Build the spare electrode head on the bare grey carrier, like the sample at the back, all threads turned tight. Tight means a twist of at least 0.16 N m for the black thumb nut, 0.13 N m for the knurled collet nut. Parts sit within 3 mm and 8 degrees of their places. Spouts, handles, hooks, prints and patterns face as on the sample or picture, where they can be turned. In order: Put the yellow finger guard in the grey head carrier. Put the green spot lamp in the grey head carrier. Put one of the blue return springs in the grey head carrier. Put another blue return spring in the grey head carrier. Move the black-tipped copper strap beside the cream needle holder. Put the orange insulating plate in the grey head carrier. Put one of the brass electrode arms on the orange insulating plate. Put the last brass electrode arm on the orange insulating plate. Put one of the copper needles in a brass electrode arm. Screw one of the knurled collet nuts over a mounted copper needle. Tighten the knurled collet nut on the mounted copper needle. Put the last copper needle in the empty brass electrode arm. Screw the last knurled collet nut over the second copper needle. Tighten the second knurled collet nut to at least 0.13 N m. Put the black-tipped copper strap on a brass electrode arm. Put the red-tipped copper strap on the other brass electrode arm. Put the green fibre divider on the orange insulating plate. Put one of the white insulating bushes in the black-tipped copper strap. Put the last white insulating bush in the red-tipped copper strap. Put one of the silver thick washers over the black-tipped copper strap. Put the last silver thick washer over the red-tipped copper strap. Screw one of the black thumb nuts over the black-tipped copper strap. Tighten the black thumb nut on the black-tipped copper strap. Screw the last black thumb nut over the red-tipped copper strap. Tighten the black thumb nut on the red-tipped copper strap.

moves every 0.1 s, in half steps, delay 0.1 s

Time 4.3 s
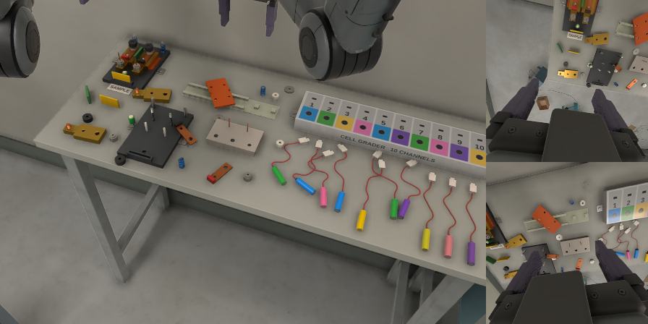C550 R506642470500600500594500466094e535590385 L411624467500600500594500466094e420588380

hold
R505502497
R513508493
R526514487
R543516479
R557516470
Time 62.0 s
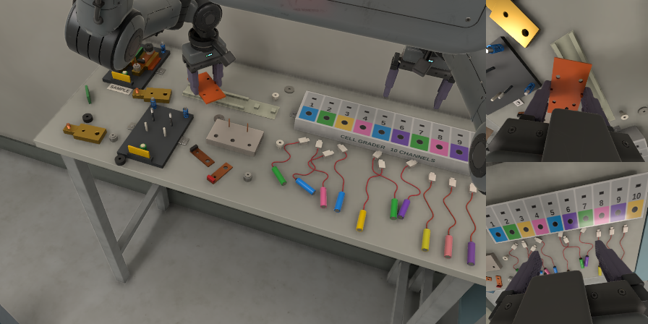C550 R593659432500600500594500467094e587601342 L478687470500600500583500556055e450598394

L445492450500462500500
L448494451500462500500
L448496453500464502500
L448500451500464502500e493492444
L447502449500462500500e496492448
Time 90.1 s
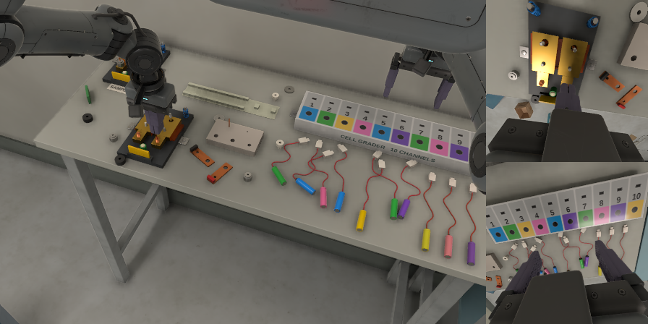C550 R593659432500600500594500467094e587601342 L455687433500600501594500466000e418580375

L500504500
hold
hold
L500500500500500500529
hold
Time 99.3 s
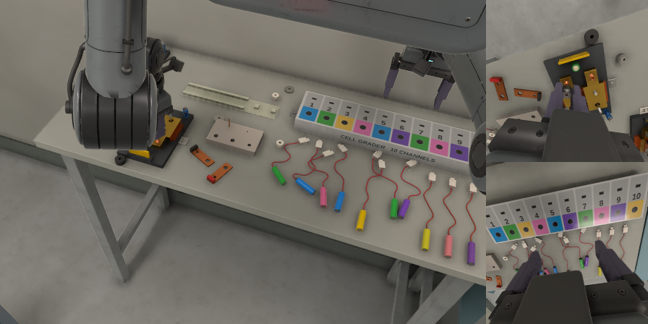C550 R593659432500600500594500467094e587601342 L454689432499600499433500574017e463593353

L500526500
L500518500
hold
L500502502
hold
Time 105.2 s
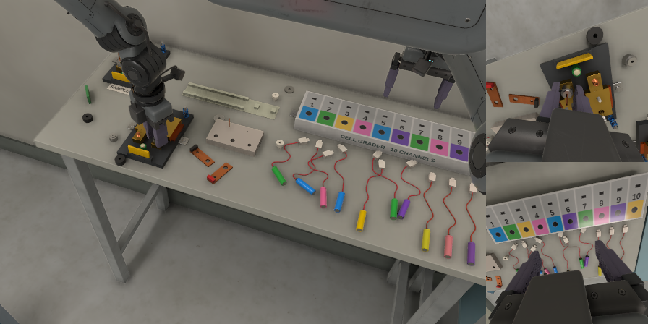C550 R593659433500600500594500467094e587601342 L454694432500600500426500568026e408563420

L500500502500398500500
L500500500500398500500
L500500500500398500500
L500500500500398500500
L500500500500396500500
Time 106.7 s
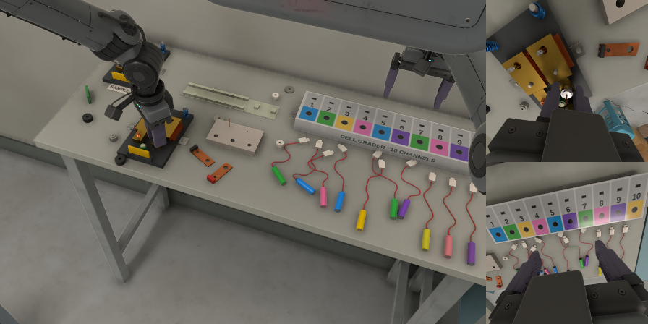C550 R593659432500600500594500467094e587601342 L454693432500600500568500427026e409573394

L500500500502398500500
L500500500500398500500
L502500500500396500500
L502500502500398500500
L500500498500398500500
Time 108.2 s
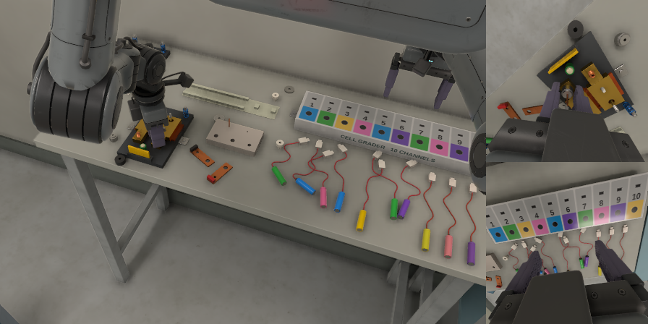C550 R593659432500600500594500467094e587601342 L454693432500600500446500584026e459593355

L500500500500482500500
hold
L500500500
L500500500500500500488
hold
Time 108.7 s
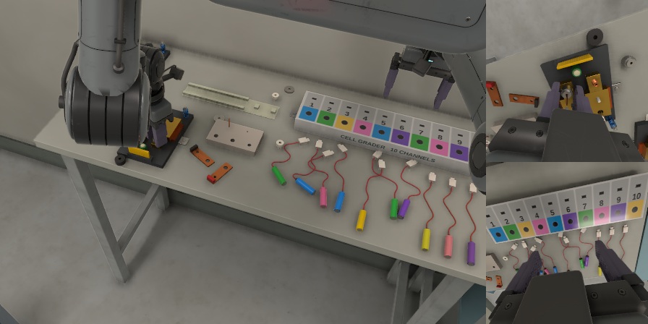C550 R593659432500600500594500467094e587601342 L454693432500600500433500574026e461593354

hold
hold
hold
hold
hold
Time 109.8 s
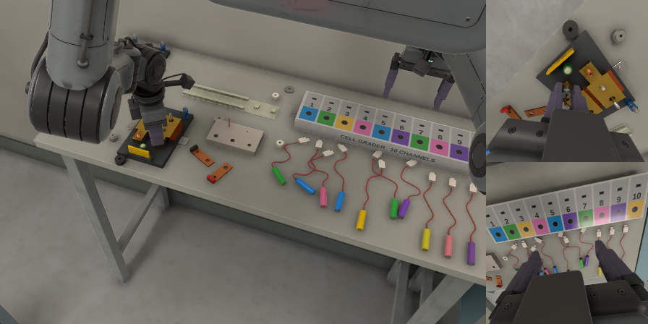C550 R593659432500600500594500467094e587601342 L454693432500600500489500599018e444591358

L500500500500604500500
L502500500498602500500e420474550
L500500500498602500500
L500500502500602500500
L500500500500602500500
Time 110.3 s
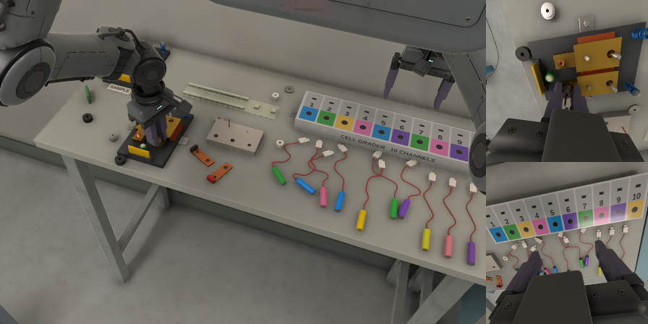C550 R593659433500600500594500467094e587601342 L454693432499600501577500564018e422583371

L500500500498602500500
L500500500498602500500
L500500500500602500500
L500500500500602500500
L500500500498602500500
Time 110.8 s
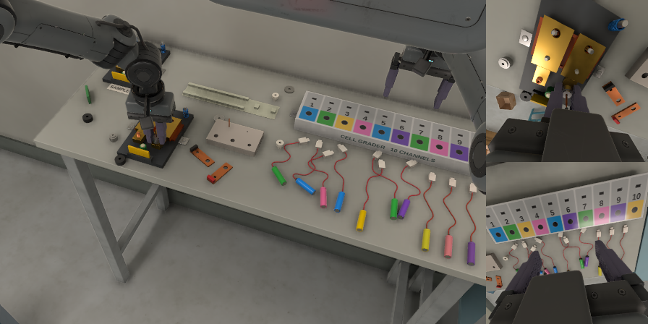C550 R593659433500600500594500467094e587601342 L454693432500600501596500470018e411575388

L502500500498602500500
L500500500500602500500
L500500500500602500500
L500500500500602502500
L502500500500602500500
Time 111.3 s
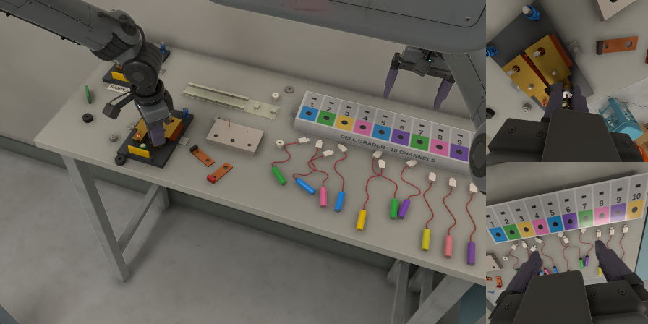C550 R593659432500600500594500467094e587601342 L454693432500600500528500404018e407570401

L502500500500602500500
L500500500500602500500
L500500500500602500500
L500500500500602500500
L500500500500602500500
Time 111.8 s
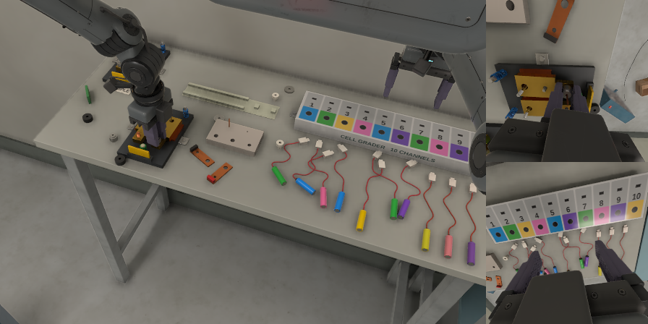C550 R593659432500600500594500467094e587601342 L454693431500600500436500423018e407566410

L500500502500604500500
L500500502500604502500
L502500500500602500500
L502500500500602500500
L500502502500602500500
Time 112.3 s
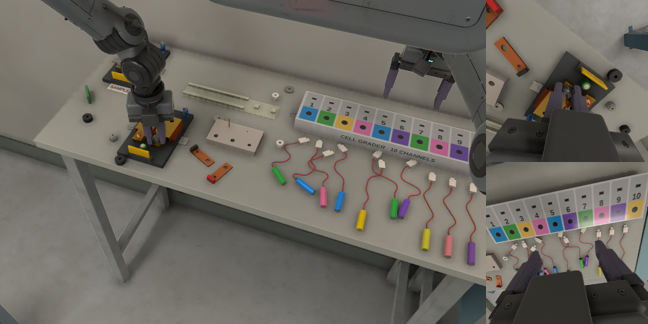C550 R593659432500600500594500467094e587601342 L454693431500600500401500511018e408564417

L500500502500602500500
L500500502500604500500
L502500502500604500500
L502500500500596500500
L502500500500558500500
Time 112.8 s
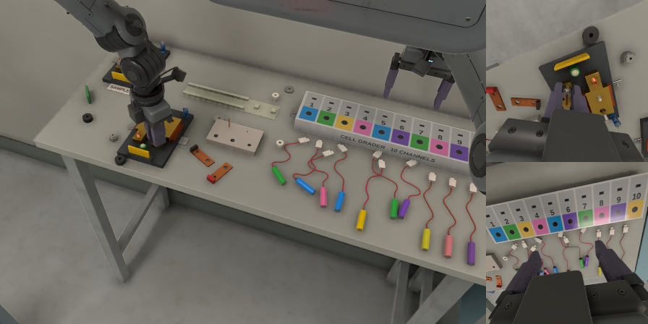C550 R593659432500600500594500467094e587601342 L454693431500600500454500589018e409562422

L500500500500520500500
hold
hold
L500500500500498500510
L500500500500500500508
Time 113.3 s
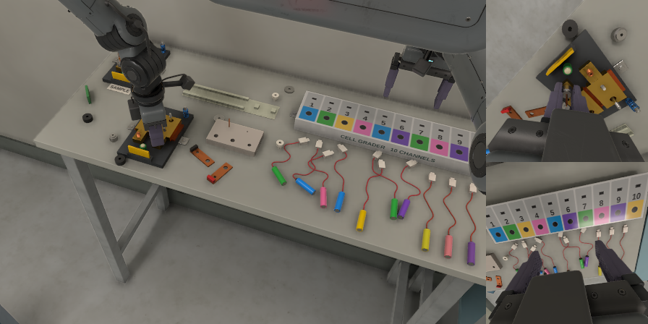C550 R593659432500600500594500467094e587601342 L454694431500600500470500596018e409562423

hold
hold
hold
hold
hold
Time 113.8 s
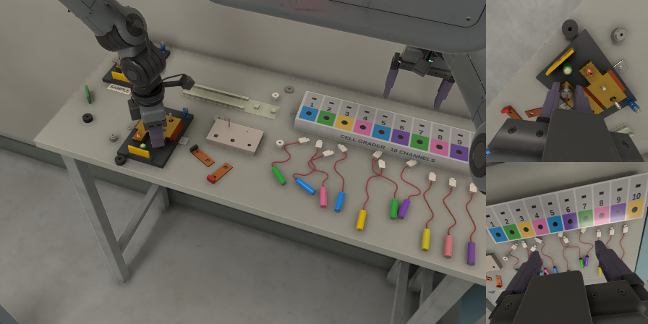C550 R593659432500600500594500467094e587601342 L454693432500600500471500596026e409562423

hold
L500500500500492500500
L500500500500456500500
L500500500500418500500
L500500500500400500500
L500500500500396500500
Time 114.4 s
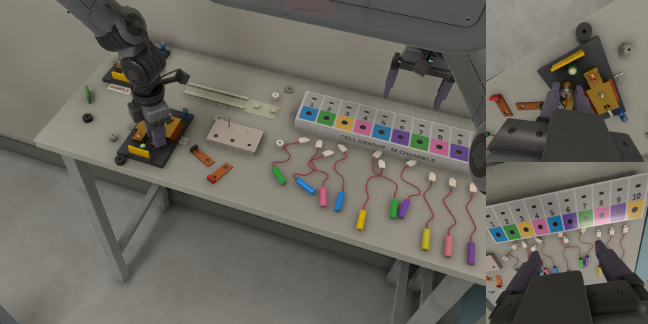C550 R593659432500600500594500467094e587601342 L454693431500600500434500575026e408563420

L500500500502396500500
L500500500502398500500
L500500500500398500500
L500500502500398500500
L500500502500398500500
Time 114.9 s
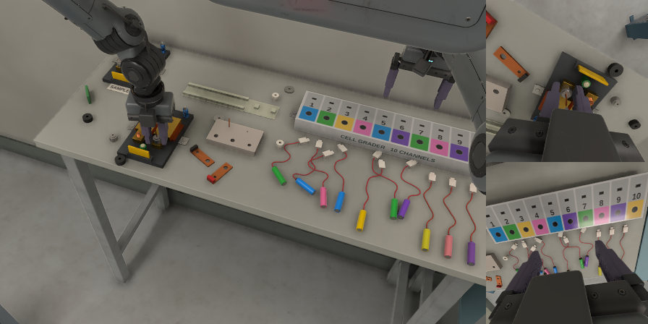C550 R593659432500600500594500467094e587601342 L454693432500600500401500485026e407565414

L500502500500396500500
L500500500500396500500
L500500500500398500500
L500500500500398500500
L502500500500398500500
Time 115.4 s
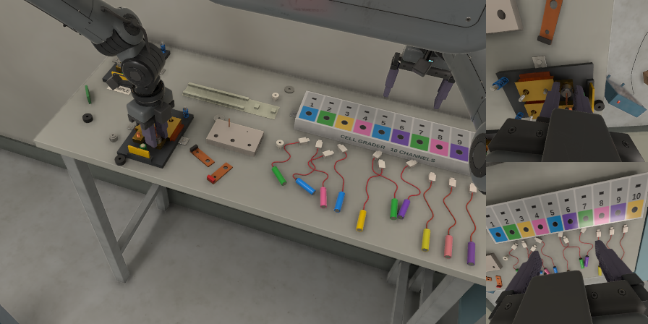C550 R593659432500600500594500467094e587601342 L454694432500600500449500414026e407567408

L500500500502398500500
L500500500502396500500
L500500498500396500500
L500500500500398500500
L500500500500398500500
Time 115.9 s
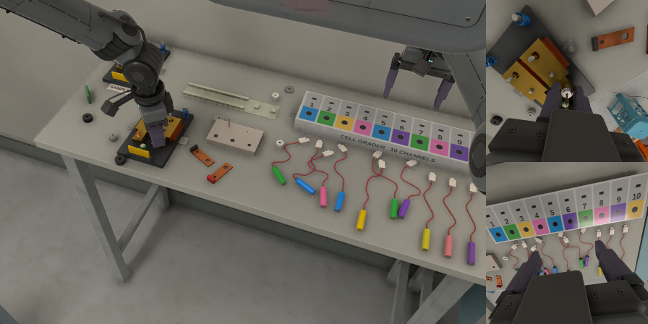C550 R593659432500600500594500467094e587601342 L454694432500600500553500415026e408572396

L500500500500398500500
L502500502502398500500
L502500500502398500500
L500500500500398500500
L500500500500398500500e536526446
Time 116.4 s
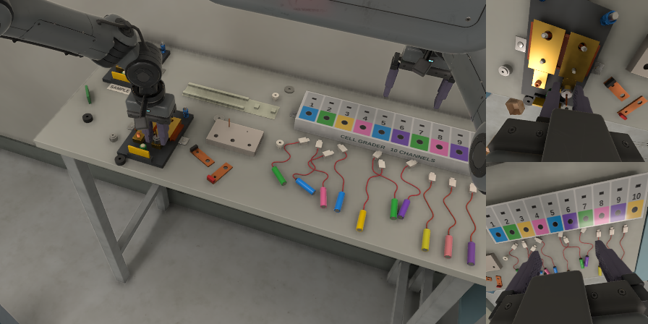C550 R593659432500600500594500467094e587601342 L454693432500600500600500497026e415579381

L500500500500398500500
L500500500500398500500
L500502500502396500500
L500502500502398500500
L500500500500398500500e572526453
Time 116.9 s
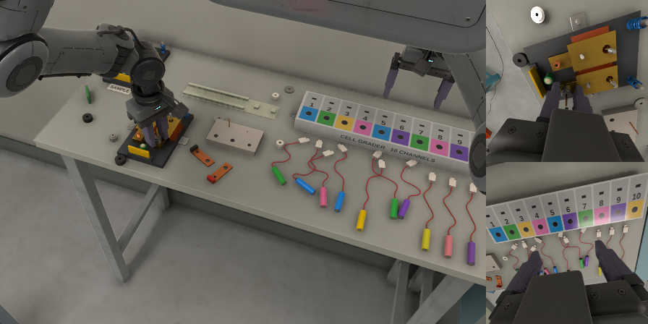C550 R593659432500600500594500467094e587601342 L454694432500600500557500582026e431587364

L500500502500398500500
L500500502500398502500
L502500500500400502500e582518470
L502500500502400500500
L498498500502406500500
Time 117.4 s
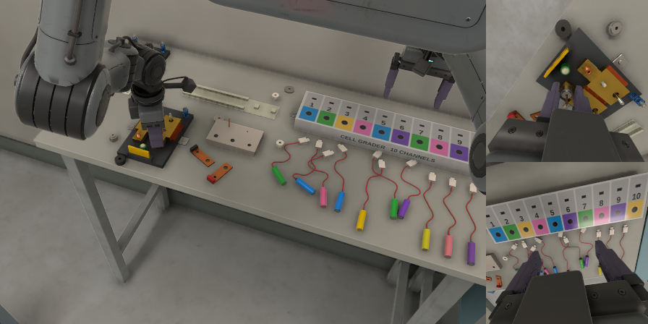C550 R593659432500600500594500467094e587601342 L454694432500600500472500596026e450592357

L500500500500442500500e544504494
hold
L496500501500498502500
hold
hold
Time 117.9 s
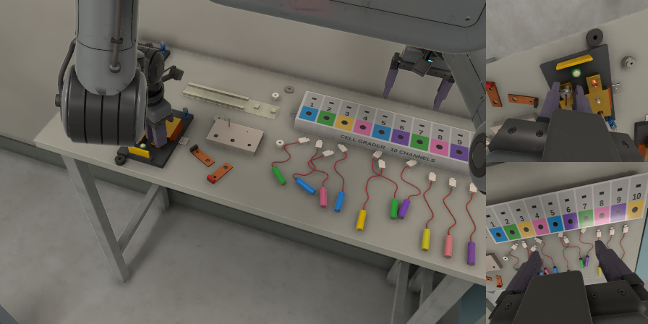C550 R593659432500600500594500467094e587601342 L454694431500600500432500573026e460593354

L500500502500502500488
hold
hold
hold
hold
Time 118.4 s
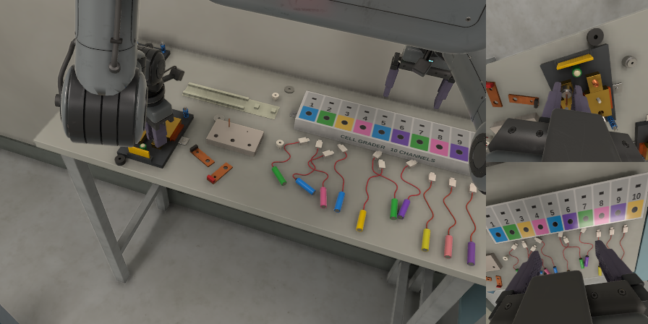C550 R593659432500600500594500467094e587601342 L454694432500600500433500574017e460593355

hold
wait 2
L500500500500544500500
L500500502500588500500
L498500502500602500500e412486521
L500500502500602500500
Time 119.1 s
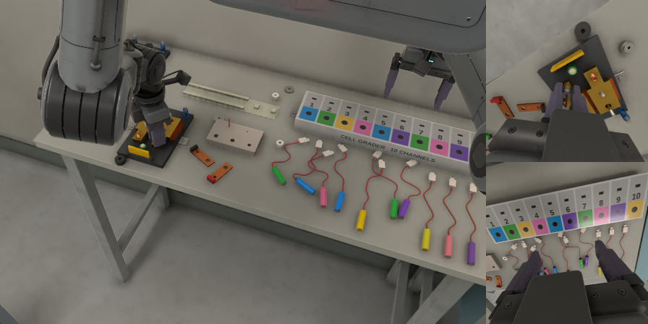C550 R593659432500600500594500467094e587601342 L454694432500600500461500592017e453592356

L500500500500602500500e411478536
L502500500500602500500
L500498502498602500500
L500498502498600500500
L500500502500600500500e432470560
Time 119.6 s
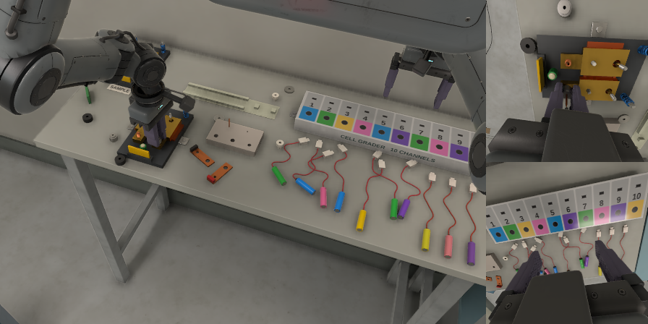C550 R593659432500600500594500467094e587601342 L454694432500600500555500583017e429586366

L500500500500602500500
L500500500500602500500
L502500500500602500500
L500500500500602500500
L500500502498602500500
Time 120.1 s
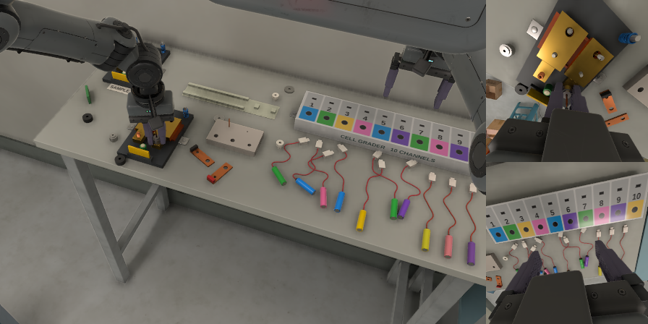C550 R593659432500600500594500467094e587601342 L454694432500600501600500490017e412577386

L500498500498602500500
L500500500500602500500
L500500500500602500500
L500500500500602500500
L502500500500602500500
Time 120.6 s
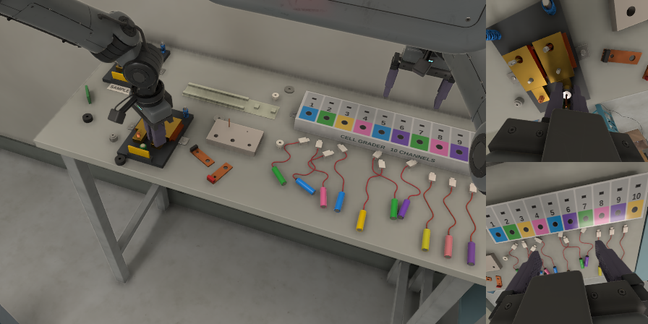C550 R593659432500600500594500467094e587601342 L454694432500600500547500412017e408571400

L502500500500602502500
L500500500500602500500
L500500500500602500500
L500500502500602500500
L502500500500602500500
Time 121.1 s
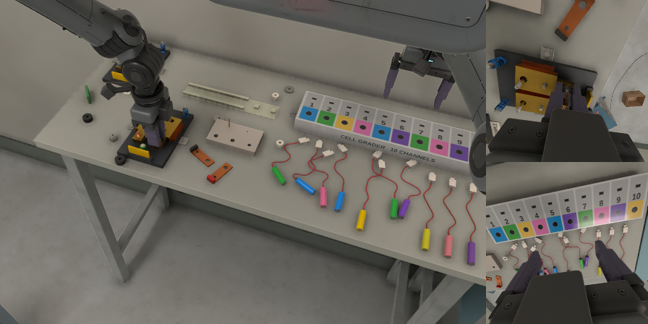C550 R593659432500600500594500467094e587601342 L454694432500600500453500412017e407567409

L502500500500602500500
L502500500500602500500
L500500502500602500500
L500500502500602500500
L502500500500602500500
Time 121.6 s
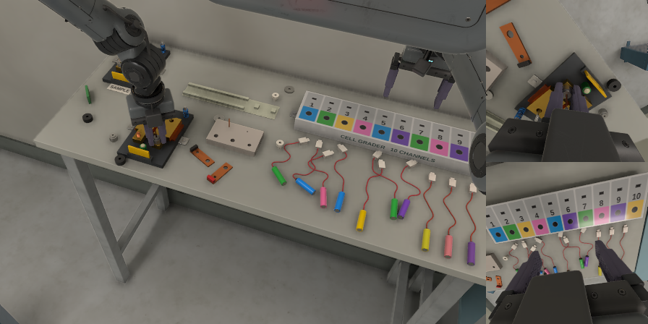C550 R593659432500600500594500467094e587601342 L454694432500600500400500490017e408565416

L504500499500596500500
L504500499500560500500
L504500501500522498500
L504500499
hold
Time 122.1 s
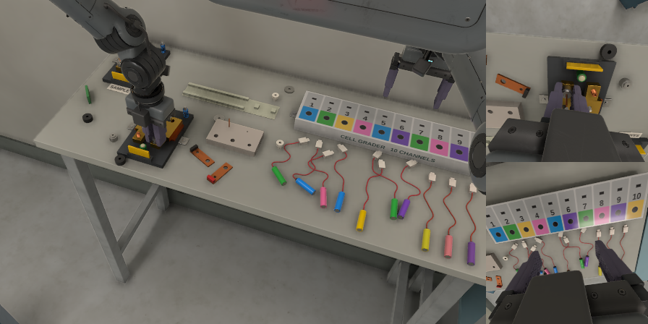C550 R593659432500600500594500467094e587601342 L454694432500600500411500545018e408563419

L504500499500506500500
L504500499500534500500
L504500499500564500500
L504500499500578500500
L504500499498574500500
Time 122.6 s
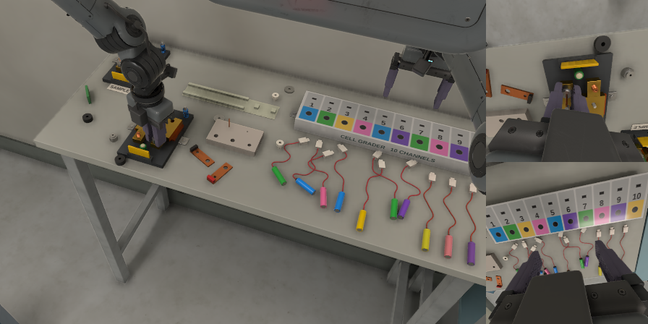C550 R593659433500600500594500467094e587601342 L454694432500600501430499571018e409563421

L500500500498546500500
L504500497
hold
hold
L504500497500500498510
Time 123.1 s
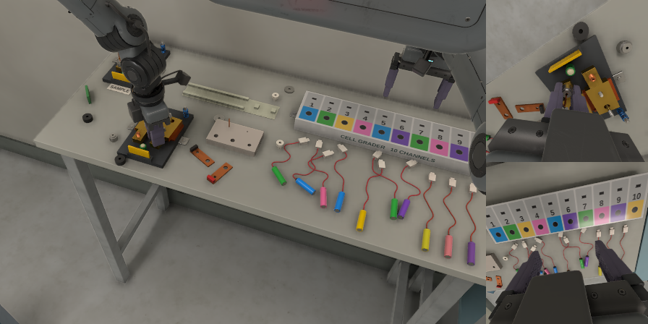C550 R593659433500600500594500467094e587601342 L454694432499600500452499588017e409562422

L504500497500500498509
hold
hold
hold
hold
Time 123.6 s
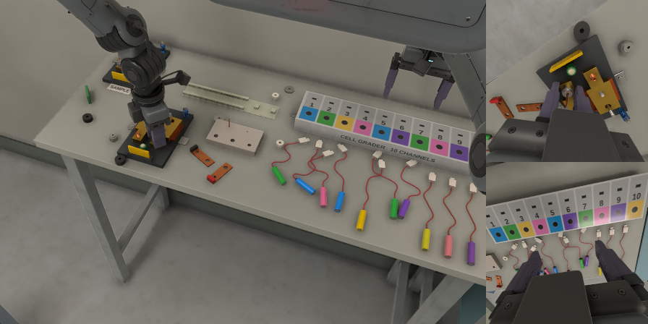C550 R593659432500600500594500467094e587601342 L454694432500600500452500588027e409562422

hold
hold
L500500500500496500500
L500500500500470500500
L500500500500442500500
L500500498500430500500
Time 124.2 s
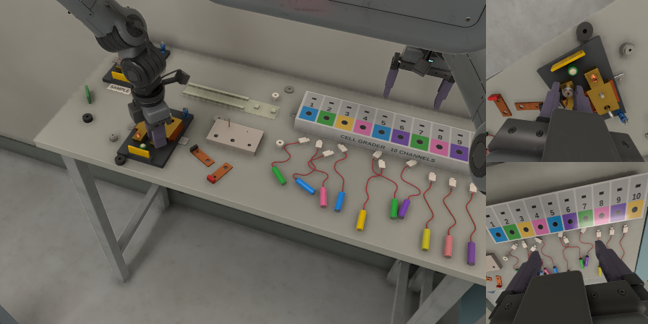C550 R593659433500600500594500467094e587601342 L454694432500600500439500579026e409563421

L500500500500432500500
L504500499500458500500
L506500499
hold
hold
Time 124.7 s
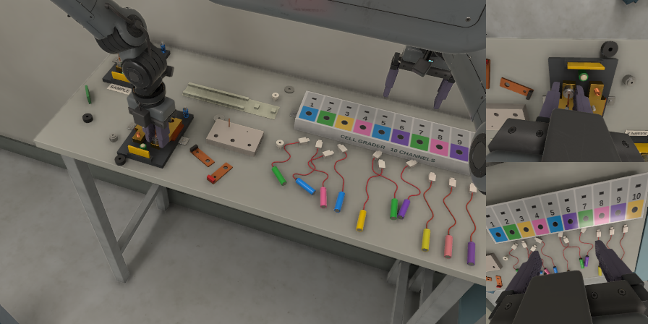C550 R593659432500600500594500467094e587601342 L455694431500600500413500549026e408564419

hold
L500500500
L502500500
hold
hold
hold
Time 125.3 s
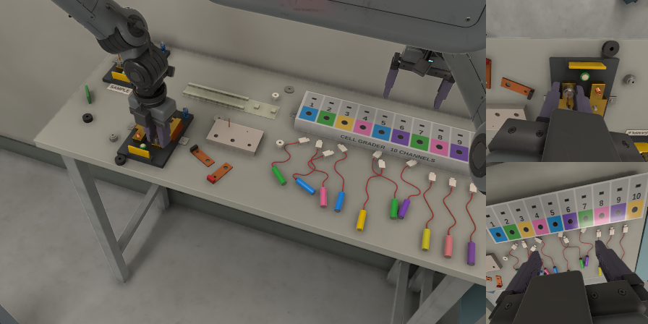C550 R593659432500600500594500467094e587601342 L455694431500600500413500550026e409564419

L496500501
L494496501
L496482501
L500464502500496500500
L509444504500482500500
L520438506500464500500
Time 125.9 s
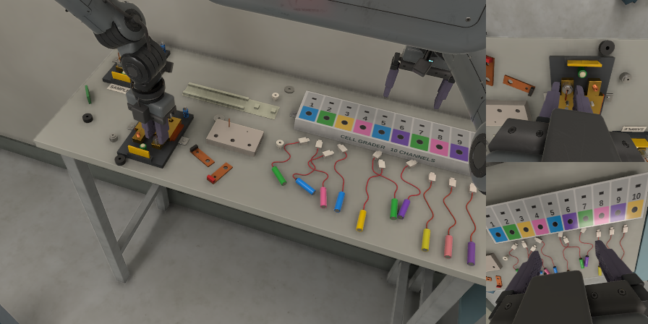C550 R593659432500600500594500467094e587601342 L455688432500600500412500547026e405559420

L539458513500440500500
L558486517500420500500
L567502522500410500500
L566508524498408500500
L566508526500410500500
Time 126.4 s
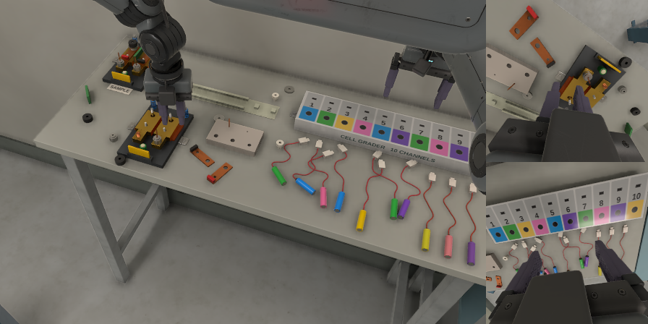C550 R593659432500600500594500467094e587601342 L467681436500600500401500490026e408563420

L566510526500410500500
L566510524500408500500
L564510524500410500500
L564510524500410500500
L564510524500412500500
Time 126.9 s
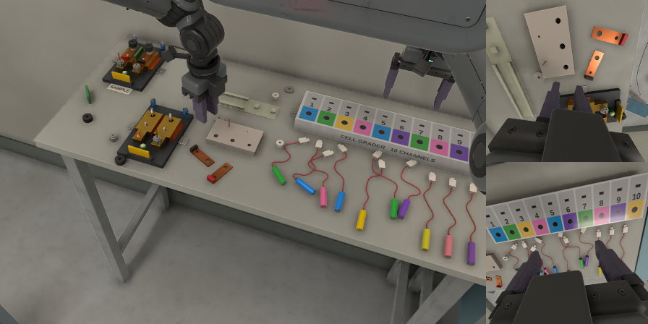C550 R593659432500600500594500467094e587601342 L487684443500600500451500413026e424581416

L557508521500426500500
L544506518500446500500
L524504510500470500500
hold
hold
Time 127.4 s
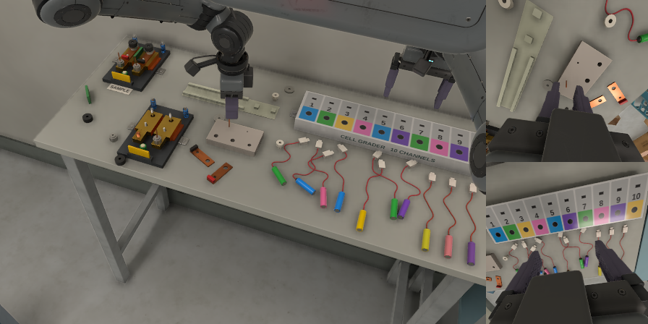C550 R594659432500600500594500467094e587601342 L498686448500600499500499400026e434588413

hold
L502514502502500500487
L502528500
L500536498
L500536500
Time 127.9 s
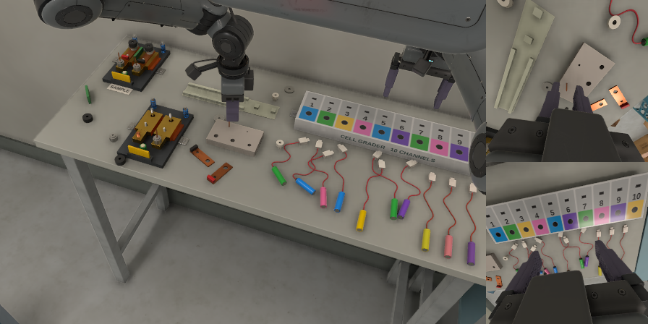C550 R593659432500600500594500467094e587601342 L498690448500600500500500400026e435589413

L500526500
L500516500
hold
hold
hold
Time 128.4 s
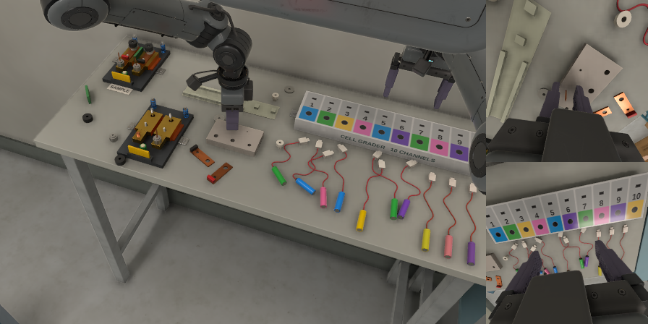C550 R593659432500600500594500467094e587601342 L498695448500600500500500400022e437590413

hold
hold
hold
L500500500500500500487
hold
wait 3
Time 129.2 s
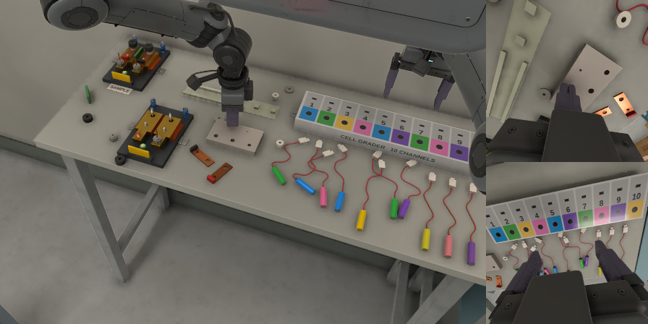C550 R593659432500600500594500467094e587601342 L498695448500600500500500400001e437590413

hold
hold
hold
L498480500
L492460500
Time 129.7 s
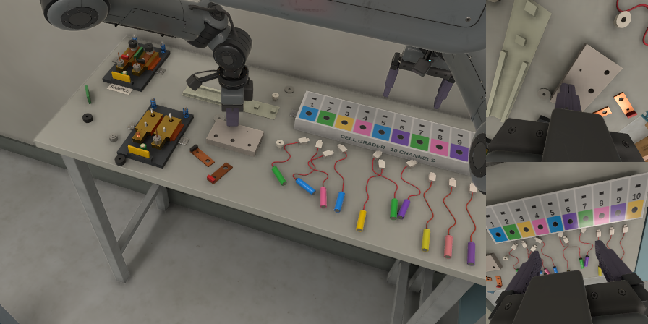C550 R593659432500600500594500467094e587601342 L498695448500600500500500400000e437590413

L460452492
L427452482
L406458478
L400464479
L398468479
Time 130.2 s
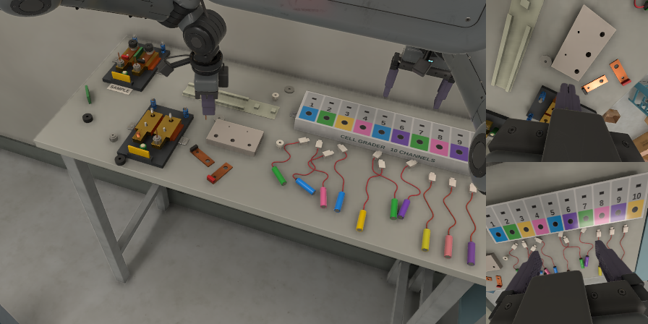C550 R593659432500600500594500467094e587601342 L482682444500600501500501400000e422582410

L398468477
L398472477
L400482477
L409508481
L426536484
